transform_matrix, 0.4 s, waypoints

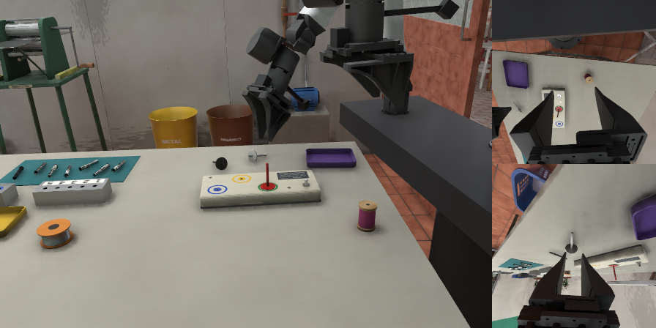R 421 -219 54, 50 38 -77, -57 82 4, 28. L 268 69 210, -2 3 -100, -3 100 3, 75. Camera 580 698 388, -11 -91 -40, -99 14 -5
right matrix: -0.651 -0.567 0.504 0.421 -0.421 0.823 0.382 -0.219 -0.632 0.037 -0.774 0.054; gripper: 0.028
left matrix: -0.999 -0.033 -0.021 0.268 -0.034 0.999 0.033 0.069 0.020 0.034 -0.999 0.210; gripper: 0.075

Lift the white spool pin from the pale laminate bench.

right matrix: -0.625 -0.587 0.514 0.442 -0.451 0.810 0.375 -0.214 -0.637 0.002 -0.771 0.013
